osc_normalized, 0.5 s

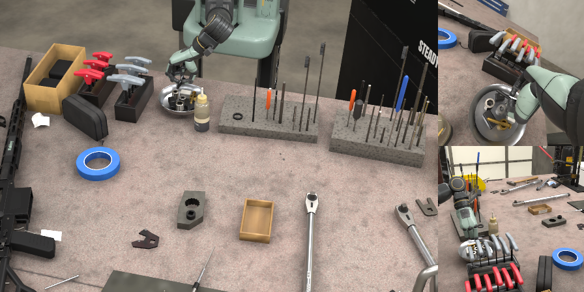R 576 -1 87, 14 -1 -99, -2 -100 0, 1, tips 17 34 106, 18 56 109, 6 44 64, -10 43 57. Camera 2250 497 1297, -75 -16 -64, -23 97 3

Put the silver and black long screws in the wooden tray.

[-0.001, -0.006, 0.175, 0.000, 0.000, 0.000, 0.99, 0.003, 0.007, -0.004, -0.001, -0.003, -0.007, 0.000, 0.002, -0.008, 0.000, 0.000, 0.000]
